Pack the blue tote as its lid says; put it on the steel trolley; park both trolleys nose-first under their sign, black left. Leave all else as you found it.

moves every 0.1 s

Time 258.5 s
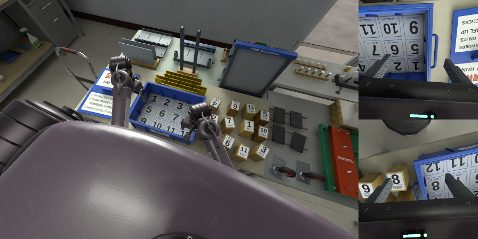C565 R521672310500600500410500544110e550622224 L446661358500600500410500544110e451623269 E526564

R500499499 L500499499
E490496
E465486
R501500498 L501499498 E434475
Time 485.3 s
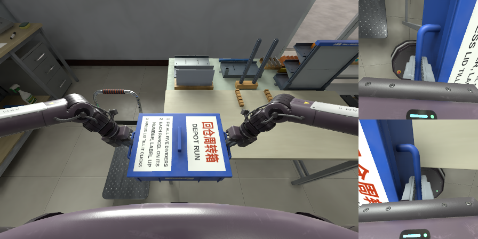C555 R557655319466594500594534500012e627553271 L449655320534594500594466499012e385554270 E500554

B490570485
B490569486
B490569486
B490569486
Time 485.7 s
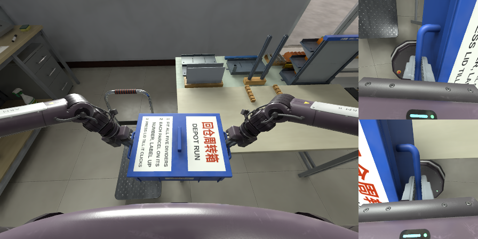C555 R557656319466594500594534500012e627553271 L449655320534594500594466499012e385554270 E500554

B490567486
B490566486
B490565486
B491564487
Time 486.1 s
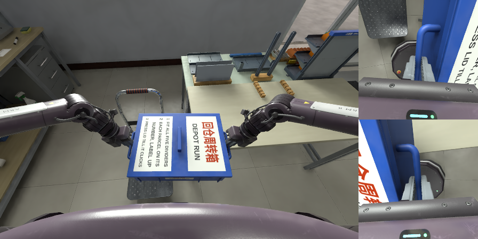C555 R557655319466594500594534500012e627553270 L449655320534594500594466499012e384554270 E500554

B491562487
B491561488
B491558488
B492556488
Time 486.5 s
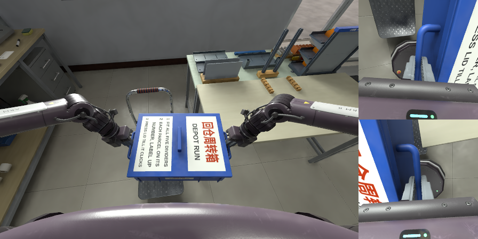C555 R557655319466594500594534500012e627553270 L449655320534594500594466499012e384554270 E500554

B492554489
B492551490
B493548490
B493546490
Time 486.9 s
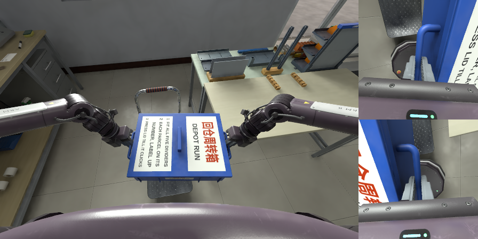C555 R557655319466594500594534500012e626553270 L449655320534594500594466499012e384554270 E500554

B494543491
B494540492
B494536492
B495533493
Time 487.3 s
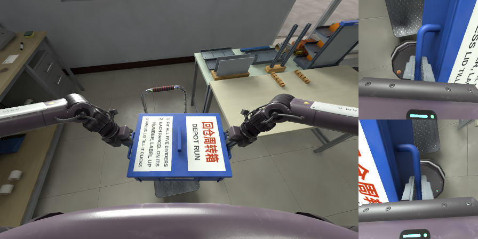C555 R557655319466594500594534500012e626553270 L449655320534594500594466499012e383554270 E500554

B496529494
B496526495
B496523495
B497519496
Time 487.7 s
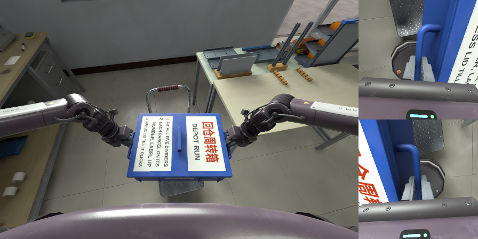C555 R557655319466594500594534500012e625553270 L449655320534594500594466499012e382554270 E500554

B498515497
B498512498
B499508498
B499504499
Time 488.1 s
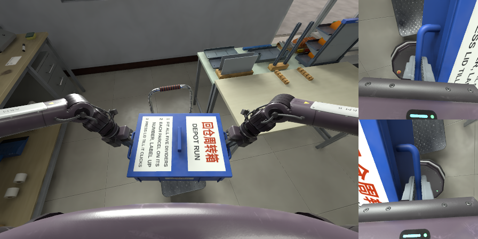C555 R557655319466594500594534500012e624553269 L449655320534594500594466499012e382554270 E500554

hold
hold
hold
hold
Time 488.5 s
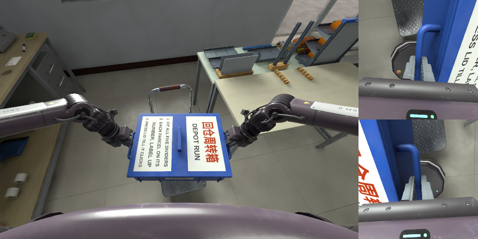C555 R557656319466594500594534500012e623553269 L449655320534594500594466499012e381554270 E500554

hold
R500496498500499500500 L499495498500500500500
R500497498 L499496498
R501500498e499504502 L500499499e501504502
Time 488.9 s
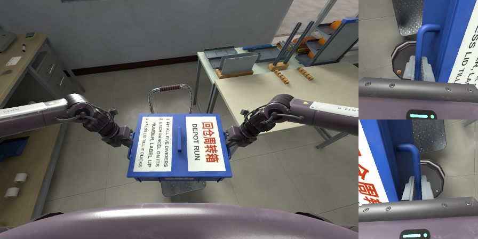C555 R557656319466594499594534501012e624553269 L449655320534594500594466499012e381554270 E500554

R501503498e499509500 L500503499e501509502
R501506498e499511501 L500507499e501512501
R500509499e499512502 L499509499e501513501
R500513498e499516502 L499513498e501516501
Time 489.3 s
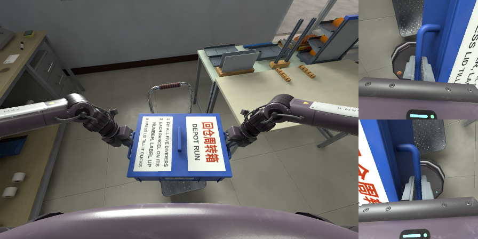C555 R557656319466594499594534501012e624552269 L449655320534594500594466499012e381553270 E500554

R500515498e499519501 L499515498e500519501
R501517499e499521501 L499517499e501521502
R501520499e499522502 L500520499e501522502
R501523498e498523503 L500523499e502523503
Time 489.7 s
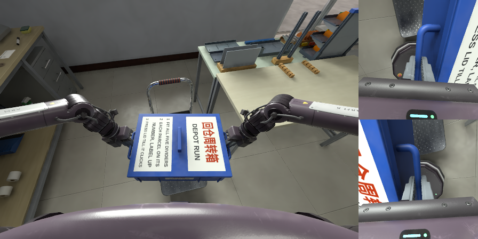C555 R557657319466594499594534501012e623552270 L449656320534594500594466499012e381553270 E500554

R501521498e499522502 L499520499e501522502
R500518498e499521501 L499517498e501521501
R501515499e499520501 L499515499e500520501
R501515498e499520501 L500516498e500520501
